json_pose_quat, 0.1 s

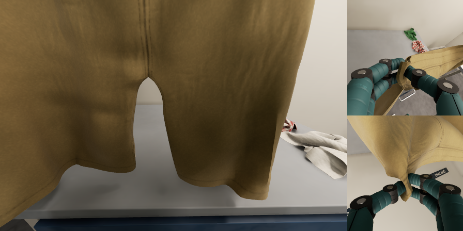R 370 -113 1256, 60 61 -52, -46 79 40, 0, tips 0 -6 142, 12 10 145, -12 10 145. L 374 199 1256, 60 -60 -53, -45 -80 40, 0, tips 0 5 142, 12 -8 145, -12 -8 145. Base. Head 0 23. Camera 195 0 1002, 92 0 -39, 0 -100 0
{"right": {"position": [0.370, -0.113, 1.256], "rotation": [0.393, -0.134, 0.862, 0.292], "gripper": 0.000, "thumb": [0.000, -0.006, 0.142], "index": [0.012, 0.010, 0.145], "middle": [-0.012, 0.010, 0.145]}, "left": {"position": [0.374, 0.199, 1.256], "rotation": [0.288, 0.864, -0.129, 0.393], "gripper": 0.000, "thumb": [0.000, 0.005, 0.142], "index": [0.012, -0.008, 0.145], "middle": [-0.012, -0.008, 0.145]}, "base": [0.000, 0.000, 0.000], "head": [-0.002, 0.400]}

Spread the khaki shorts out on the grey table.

{"right": {"position": [0.362, -0.113, 1.256], "rotation": [0.387, -0.152, 0.847, 0.331], "thumb": [0.000, 0.012, 0.131], "index": [0.012, -0.006, 0.138], "middle": [-0.012, -0.008, 0.137]}, "left": {"position": [0.367, 0.201, 1.255], "rotation": [0.330, 0.849, -0.146, 0.386], "thumb": [0.000, -0.013, 0.132], "index": [0.012, 0.008, 0.137], "middle": [-0.012, 0.008, 0.137]}}
